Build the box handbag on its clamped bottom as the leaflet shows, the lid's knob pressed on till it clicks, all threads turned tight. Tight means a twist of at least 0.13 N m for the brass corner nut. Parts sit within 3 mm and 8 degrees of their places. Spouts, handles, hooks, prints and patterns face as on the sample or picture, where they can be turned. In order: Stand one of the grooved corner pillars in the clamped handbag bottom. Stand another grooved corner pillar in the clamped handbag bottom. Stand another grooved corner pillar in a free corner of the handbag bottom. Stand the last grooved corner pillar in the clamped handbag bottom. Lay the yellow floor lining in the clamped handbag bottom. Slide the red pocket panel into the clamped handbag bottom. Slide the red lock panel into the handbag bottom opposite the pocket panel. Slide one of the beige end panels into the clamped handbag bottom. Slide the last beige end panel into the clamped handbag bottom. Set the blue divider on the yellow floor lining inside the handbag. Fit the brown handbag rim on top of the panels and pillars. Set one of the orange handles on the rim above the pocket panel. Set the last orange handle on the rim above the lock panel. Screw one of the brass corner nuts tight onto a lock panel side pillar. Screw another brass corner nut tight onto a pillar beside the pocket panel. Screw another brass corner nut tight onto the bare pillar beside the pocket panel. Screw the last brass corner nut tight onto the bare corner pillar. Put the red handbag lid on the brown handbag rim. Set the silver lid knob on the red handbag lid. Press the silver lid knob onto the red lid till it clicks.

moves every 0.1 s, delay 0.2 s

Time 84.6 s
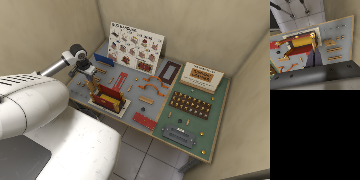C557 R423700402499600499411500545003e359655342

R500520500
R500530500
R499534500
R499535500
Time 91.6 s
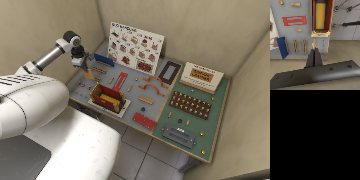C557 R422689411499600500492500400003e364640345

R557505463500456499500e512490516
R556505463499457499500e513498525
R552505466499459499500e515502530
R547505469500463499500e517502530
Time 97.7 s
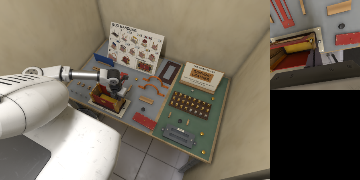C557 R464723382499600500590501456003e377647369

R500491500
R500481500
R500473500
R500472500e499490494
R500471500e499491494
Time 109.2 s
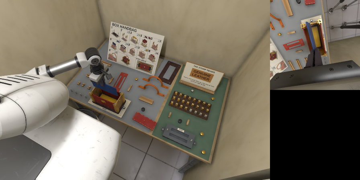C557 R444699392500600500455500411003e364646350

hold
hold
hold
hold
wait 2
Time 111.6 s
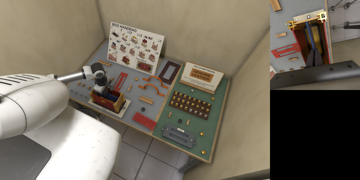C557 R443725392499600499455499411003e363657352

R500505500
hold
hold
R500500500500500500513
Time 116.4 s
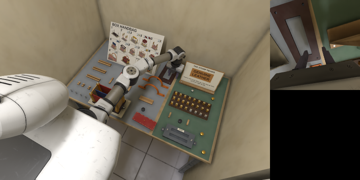C557 R558745441500600499586500449047e486672389

R500507500
hold
hold
R500501500500500500460
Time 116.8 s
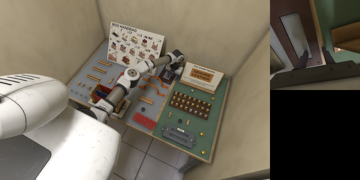C557 R557751441499600499586500450047e486676389

R500501500500500500460
R500501500500500500460
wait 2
R501501499500500500467
hold
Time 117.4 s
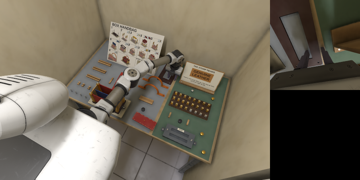C557 R557751441499600500586500450030e486676389

hold
R500501500
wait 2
R500490500
R500477500
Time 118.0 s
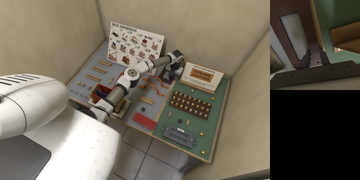C557 R557751441499600500586501450030e486676389

R500458501
R500445501
R500437500
R500436499
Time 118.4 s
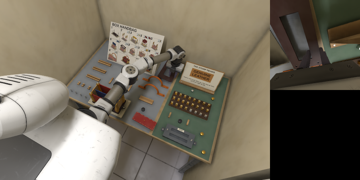C557 R557739441499600500586501450030e485671390

R499436500
R500437500
R500437500
R500437499
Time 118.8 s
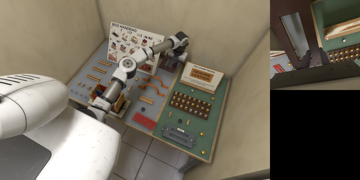C557 R557713441499600500587500450030e483658390

R496438497500498500500
R490442495500494500500
R479455492500487500500
R470470487500482500500
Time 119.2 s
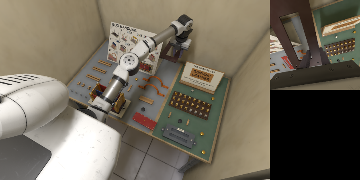C557 R555685440499600500588500453030e486643385

R459490483500476500500
R453504479499471500500
R448515476499468500500
R446518474499467500500
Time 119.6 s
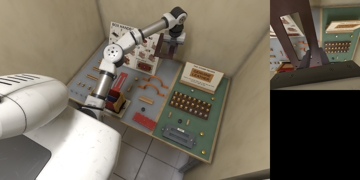C557 R540678434499600501599501483030e462635392

R444521474499466500500e431502502
R444520474499465500500e434508499
R444521474499465500500e437516497
R444520474499466501500e439511491
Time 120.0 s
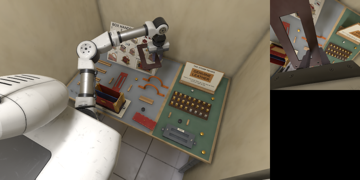C557 R518686424500600500595500530030e433634393

R444520474499466501500e442504484
R445520475500466500500e444498478
R450521477500469500500
R457522480499474500500
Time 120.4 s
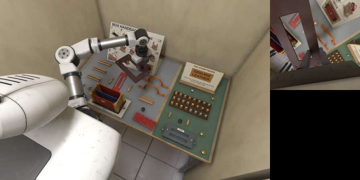C557 R495694414499600501570500571030e409636388

R469526486499481500500
R481530491499488500500
R491528495500494500500
R496523498
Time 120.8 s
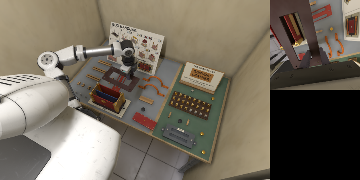C557 R482702408500600500548500587030e397637382

R499513499500499500500
hold
hold
hold
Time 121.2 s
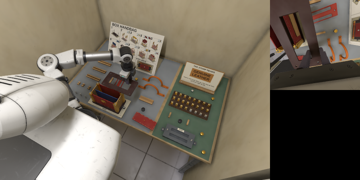C557 R480710407500600500545500589030e395640382

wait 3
R490500495
R479500490500500501500
R465499483
R457499478
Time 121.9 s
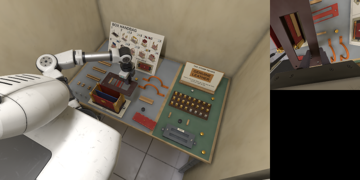C557 R477710405499600500545500589030e392639379

R458500478
R466503482e471505471
R479509489
R490513495
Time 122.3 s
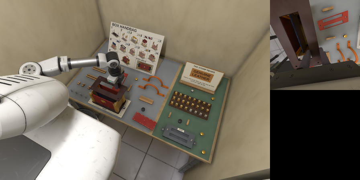C557 R462710398499600500545500589030e380639369

R497510499
hold
hold
hold
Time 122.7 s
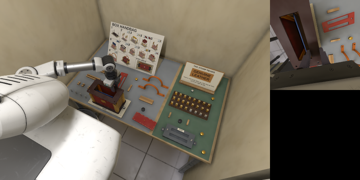C557 R458714396499600500545501589030e375641365

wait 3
R500503499
R500506499500499499500
R500508499
R500508500
R500507500
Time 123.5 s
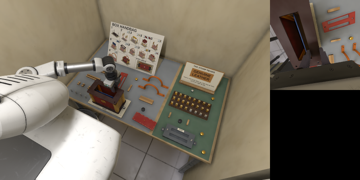C557 R458715396499600500545501589030e375642365

R500507500
R500508500
R500507500
R500504500
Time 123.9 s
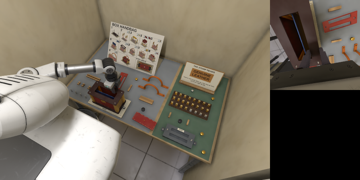C557 R458719396500600500544500590030e375644365

hold
hold
R500501500500500500510
hold
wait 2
